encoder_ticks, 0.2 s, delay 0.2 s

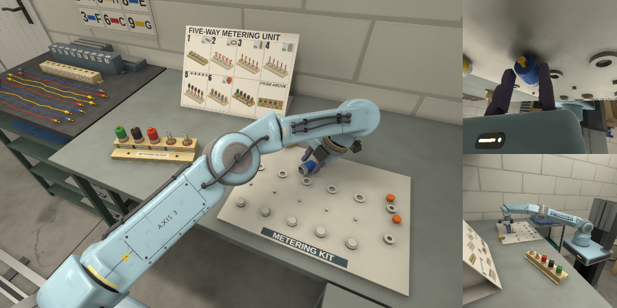R joints 17 73 -49 37 13 123 126, 659 -294 35, -10 31 -94, -57 -80 -21, 36. Torso joints 446. Base. Camera 118 -313 599, 63 33 -70, 42 -91 -5
2246,2875,1487,2469,2196,3450,3485,36,446,0,0,2048

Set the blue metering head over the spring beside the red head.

2241,2877,1487,2476,2204,3439,3490,36,446,0,0,2048
